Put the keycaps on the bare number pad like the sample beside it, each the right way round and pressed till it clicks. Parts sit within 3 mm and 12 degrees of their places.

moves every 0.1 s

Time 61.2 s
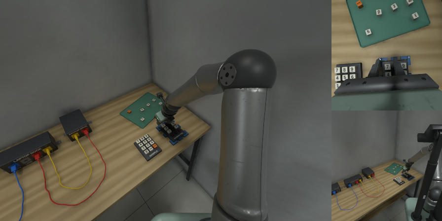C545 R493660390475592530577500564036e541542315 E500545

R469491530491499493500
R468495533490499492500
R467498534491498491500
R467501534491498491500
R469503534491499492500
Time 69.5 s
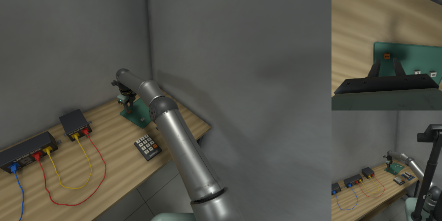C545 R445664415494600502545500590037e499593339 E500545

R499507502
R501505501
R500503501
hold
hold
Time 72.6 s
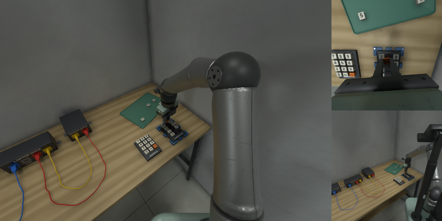C545 R504657386495600505571500570018e536545318 E500545

R544501478500507500500e518485481
R538503481500506500500
R529505485500505500500
R516508492
R505509497
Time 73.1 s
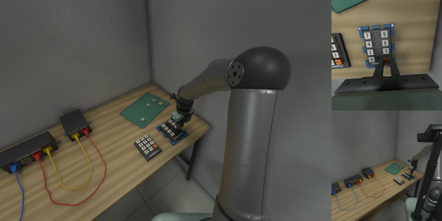C545 R520660378495600506577500564018e543539311 E500545

R500508500
R500505501
R500502501
hold
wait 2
R499504500
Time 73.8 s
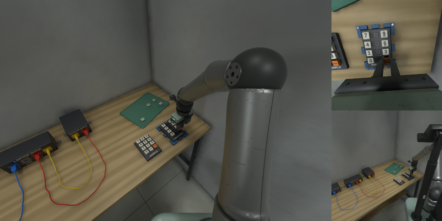C545 R520662378495600506577500564018e543540313 E500545

R499508500
R500509500
R500509499
R500511500
R500513500
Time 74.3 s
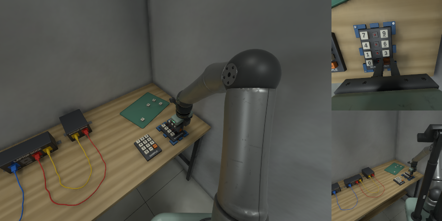C544 R520666378496600506577500564018e543542315 E500545

R500513500499500500500
R500512500
R500507500
R500502500
R500500500
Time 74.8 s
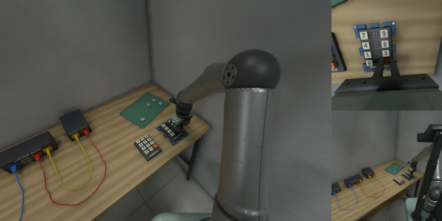C545 R520666378496600505577500564018e543542315 E500545

hold
hold
R500500500500500500519
hold
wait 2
R499497502
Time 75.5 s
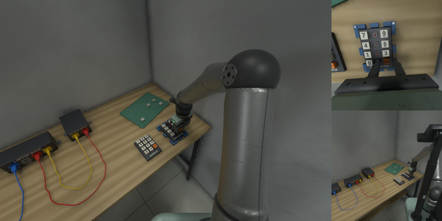C545 R520666378496600505577500564037e543542315 E500545

R496491506
R491487515501499501500
R484487527502496502500
R478490537503493503500
R475493541504491503500
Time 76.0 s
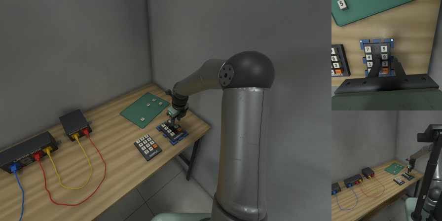C545 R513660389493599508573500568037e542545319 E500545

R475495543504491504500
R474497544504491504500
R475500544504491504500
R474500543504491505500
R475501543504491505500
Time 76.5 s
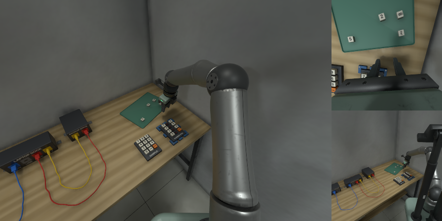C545 R499659413483598512560500580037e540559332 E500545

R474502543504490505500
R474504544504490505500
R475505544504491505500
R477507540503492505500
R480509533502493504500
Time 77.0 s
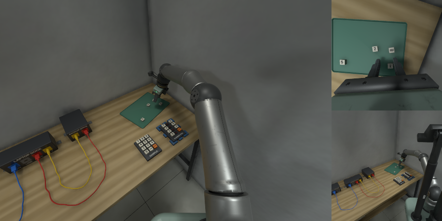C545 R485661436472595513544500590037e532585346 E500545

R487510522502496503500
R495510510
R500507503
R501506501
hold
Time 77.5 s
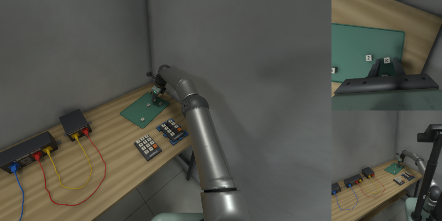C545 R481666442469594514541500591037e528597349 E500545

R500501500
hold
hold
hold
R500506501
R500511501
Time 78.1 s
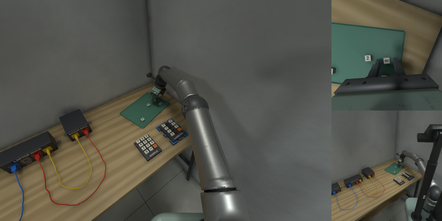C545 R481668442469594514541500591037e528598349 E500545

R499509501
hold
R500500500
hold
R500500500500500500463
hold
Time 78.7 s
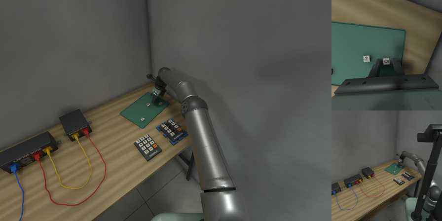C545 R481669443469594514541500591019e527600349 E500545

hold
hold
R500499499
R501493497
R503487494500501500500
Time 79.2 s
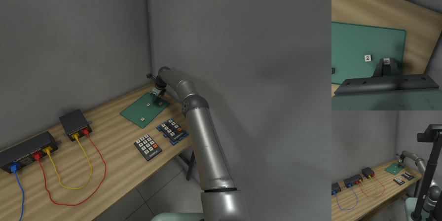C545 R481667442469594514541500591018e528598349 E500545

R506484487500510500500
R508485479500520500500
R510485472500527500500
R513488465499537500500
R516490458499546500500
